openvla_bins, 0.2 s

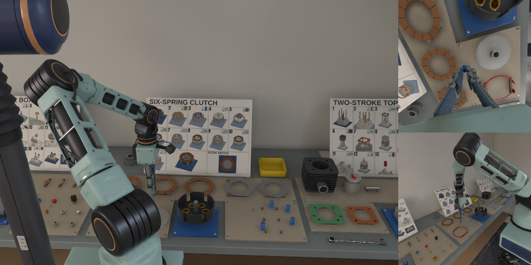R -164 189 1289, 2 88 47, -6 47 -88, 12. Base. Camera 824, -2 -88 -47

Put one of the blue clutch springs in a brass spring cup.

142 107 102 128 128 128 13 128 128 128
